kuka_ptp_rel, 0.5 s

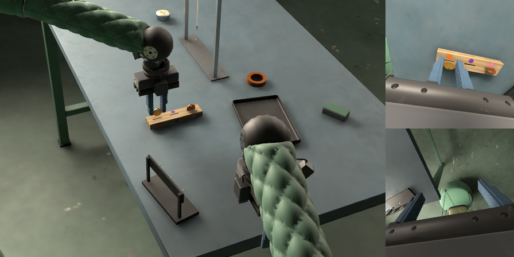R joints 104 36 -83 115 106 -98 81, 636 -44 193, 0 0 -100, 0 -100 0, 110. L joints -22 106 18 120 101 -79 -51, 597 511 48, 0 0 -100, 100 7 0, 25. Torso joints 462. Camera 230 -788 1152, 26 71 -66, 95 -32 2

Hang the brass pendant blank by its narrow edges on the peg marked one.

R: PTP_REL {A1 -0.02, A2 0.00, A3 -0.01, A4 -0.06, A5 0.00, A6 0.00, A7 -0.05}
L: PTP_REL {A1 -2.55, A2 6.01, A3 5.56, A4 1.92, A5 5.27, A6 1.28, A7 -13.58}
L: GRIP(18.4)
